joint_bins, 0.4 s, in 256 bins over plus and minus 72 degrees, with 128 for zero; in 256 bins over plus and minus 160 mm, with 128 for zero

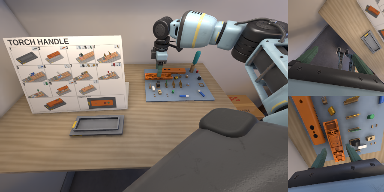R joints 136 54 -102 82 97 -87 149, 589 -395 61, 0 0 -100, -84 54 0, 62. L joints 156 54 -91 103 114 -109 53, 469 289 265, 0 0 -100, 0 -100 0, 110. Torso joints 273. Base. Head -34 48. Camera 219 -44 411, 55 -38 -74, -56 -83 0

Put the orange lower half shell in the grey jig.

124 130 128 130 126 132 127 143 128 128 128 128 128 128 128 255 128 128 128 128 128 128
